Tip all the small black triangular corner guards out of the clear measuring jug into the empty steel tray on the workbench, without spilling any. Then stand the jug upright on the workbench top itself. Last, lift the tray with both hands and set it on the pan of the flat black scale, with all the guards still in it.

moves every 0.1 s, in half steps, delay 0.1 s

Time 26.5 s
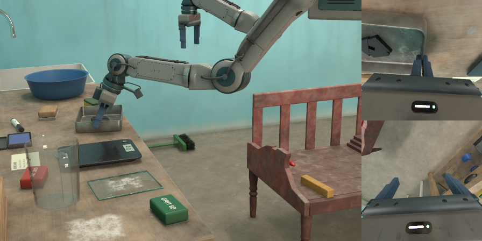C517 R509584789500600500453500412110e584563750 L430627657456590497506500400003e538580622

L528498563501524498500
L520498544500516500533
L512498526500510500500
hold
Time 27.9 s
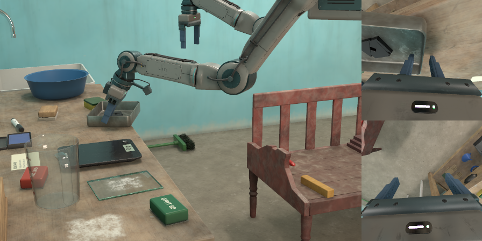C517 R509584789500600500453500412110e584563750 L437626669456590504490500401036e542582627

L526436465497510497540
L524442441497518497540
L518460411496528494540
L512478385495538492534
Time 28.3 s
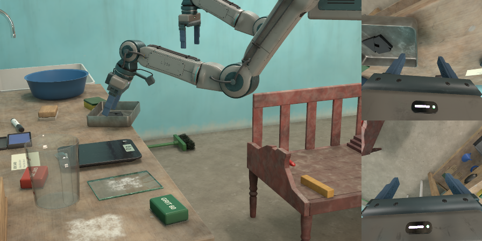C517 R509584790500600500453500412110e584563750 L440617664458591506484499401086e544584623

L508492367493544491500
L507502358491548488500
L506504355491550488500
L506504355491550488500
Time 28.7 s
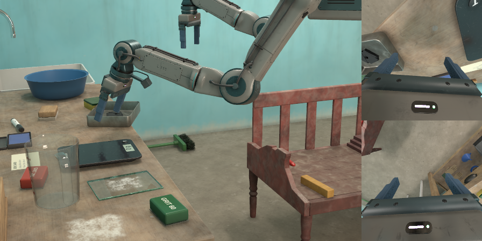C517 R509584789500600500453500412110e584563750 L441616643465593511461497408110e542584604

L507504353491548490500
L507504353491548490500
L507504352491548490500
L507504353491550490500
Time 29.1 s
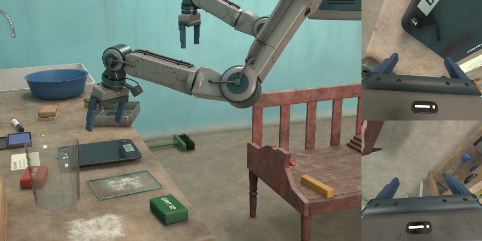C517 R509584789500600500453500412110e584563750 L442617620474595515437495422110e540580583

L507504352491550488500
L509504352491548488500
L507502352491548490500
L509504354491548490500
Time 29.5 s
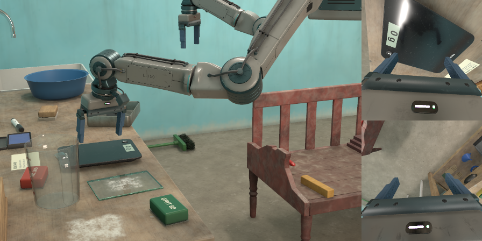C517 R509584789500600500453500412110e584563750 L443618594486598516417497445110e539570563

L507502364493546491500
L508502379493540491500
L506500408494530493500
L506500436495522496500
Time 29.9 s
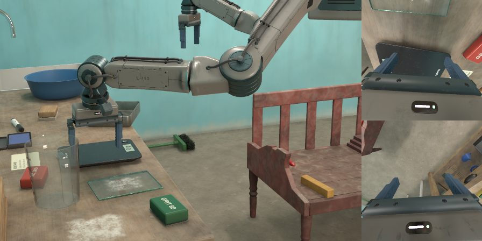C517 R509584789500600500453500412110e584563750 L443620574494599515406500466110e537563555

L504496465
L504496484
hold
hold
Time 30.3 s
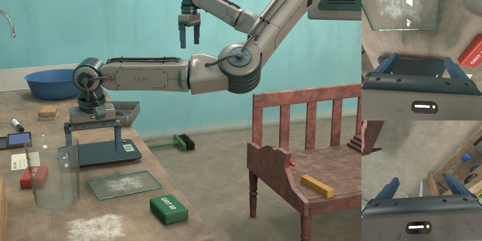C517 R509584789500600500453500412110e584563750 L444620569496599514404500471110e537561554

hold
L502504501
L501512503
L498528506
L495538509
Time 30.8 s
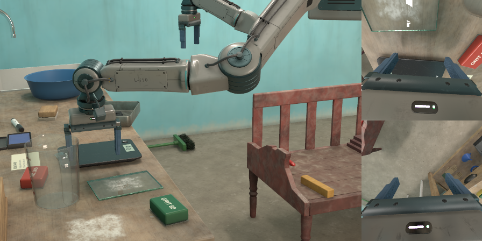C517 R509584789500600500453500412110e584563750 L443621569496599514404500471110e537561554

L493546514
L491546520500502500500
L486536531500506500500
L480522542499510502500
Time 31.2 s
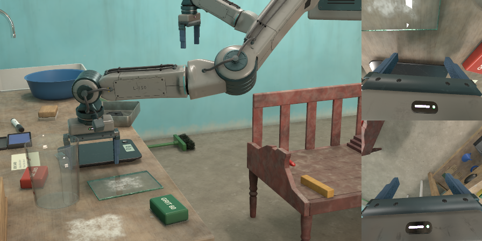C517 R509584789500600500453500412110e584563750 L441629572496599514404500472110e534564561

L474510554499518502500
L468500565499526502500
L463498578500532500500
L463496584500534500500
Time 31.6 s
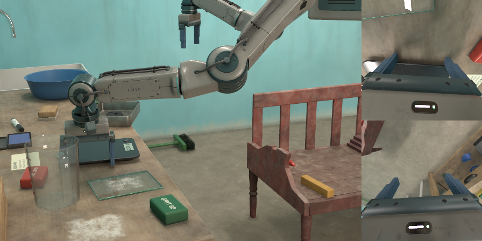C517 R509584789500600500453500412110e584563750 L437631578497599515402500481110e530565568

L466494588500534500500
L471494590500534500500
L476492589500530500500
L484494590500526500500
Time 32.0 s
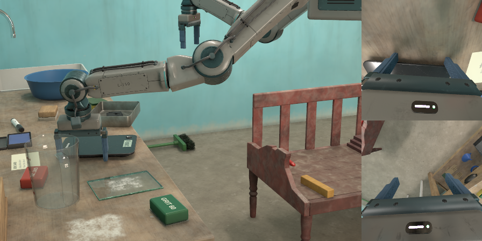C517 R509584789500600500453500412110e584563750 L431631591500599514400500499110e522563581

L494494592502518501500
L502494592502512501500
L508496595
L511496593
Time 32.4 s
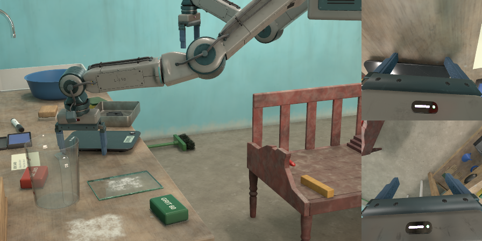C517 R509584789500600500453500412110e584563750 L430631605502599515400500510110e519561590

L511496587
L510494576
L510496561
L508494543
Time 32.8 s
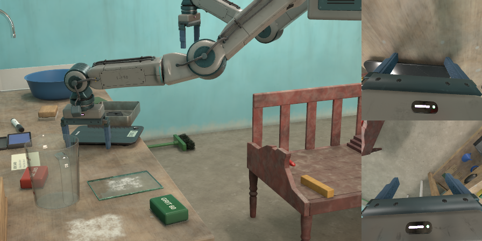C517 R509584789500600500453500412110e584563750 L431631619502599514401500511110e520564599

hold
hold
L504496506
hold
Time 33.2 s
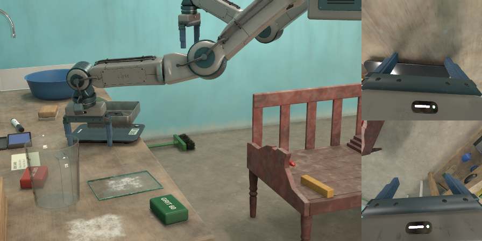C517 R509584789500600500453500412110e584563750 L431631622502599515401500511110e520564600

hold
R497500497497500503460 L505490498
R491502490492500505460 L504482495500498500460
R477508477483502511460 L503466491499498502460
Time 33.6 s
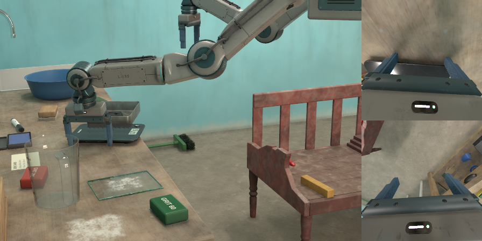C517 R509584789499600499453499412110e584563750 L431631622502599515401500511110e520564600

R466512466475502516460 L503452486499494502460
R453516453466502522479 L502444488503488503500
R446516444459502523500 L502442494505480504460
R441518440456504527500 L504448506507470505466
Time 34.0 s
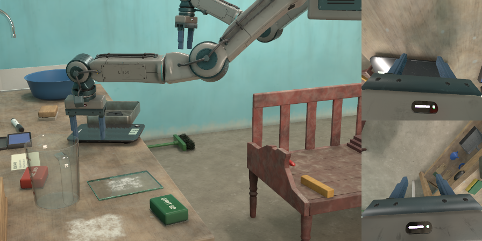C517 R502587782489598483454480414066e584562751 L431623620499599516400499505070e521566596

R437518439456504527500 L506456519508462507500
R437518439456504528500 L509466533510456508500
R437516441456504528500 L511474545512452509500
R438516441454504528500 L514480554512452509500
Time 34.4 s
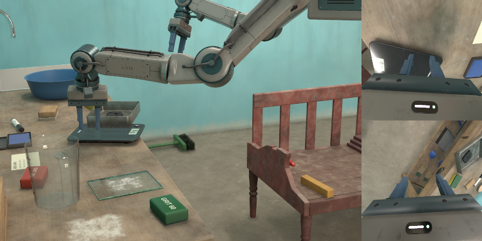C517 R492590774477590463456457421066e583562752 L432618623493598519401495486036e524568593

R438514441454504528500 L517486559512452509500
R438514441454504528500 L516488561512452509500
R438512441456504528500 L518492562512452509500
R438512441456504528500 L517492564512452509500
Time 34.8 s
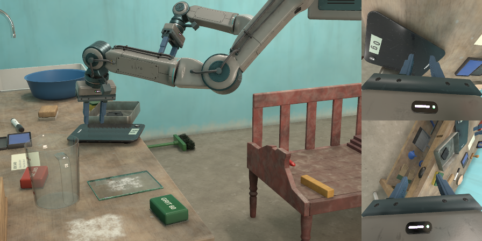C517 R481593763463572441464430438066e582559753 L434616633482596522410493457036e530575595

R439510439456504528500 L518492562511452510500
R444500437456504528500 L516490561511452510500
R451486429456504528500 L516492561511452510500
R463466416456504528500 L516490561512452509500
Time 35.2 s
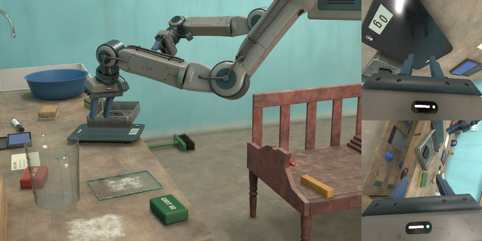C517 R471594753452549427475413458066e578555752 L436615643471593521425491434036e536580599

R474444403456504528500 L518492560512452509500
R484426392456504528500 L518490560512450509500
R491412386456504527500 L518490560511450510500
R497412392459502525500 L518490560511450510500
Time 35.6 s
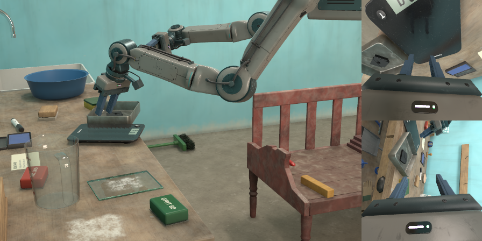C517 R467586739446526420487403478066e578559747 L438614651462591518443493418036e540583605

R499420404464502523500 L518492560511452510500
R498438429472502518500 L519492558510452508500
R501458451481500512500 L517492557510454508500
R501476473489500507500 L516492555510456508500
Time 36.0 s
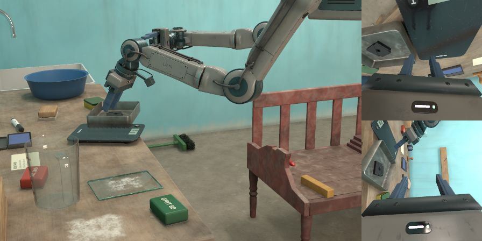C517 R466574724443503418499400498066e582568735 L441613662453588511470496405036e546586617

L514492548508462507500
R503494497 L512492536506472507500
L509494522505480504500
R504496499 L507496511
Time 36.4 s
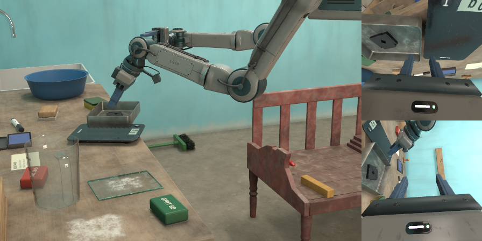C517 R466573723443500418500400500066e582568734 L443613668448585506488499401036e550587625

hold
hold
hold
hold
hold
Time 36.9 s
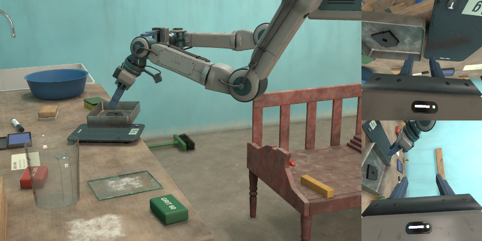C517 R466573723443500418500400500066e582568734 L443613669448585505490500401036e550587626

hold
R506494500
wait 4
L502496501
R503500499
R503504499e497502503 Le494504504
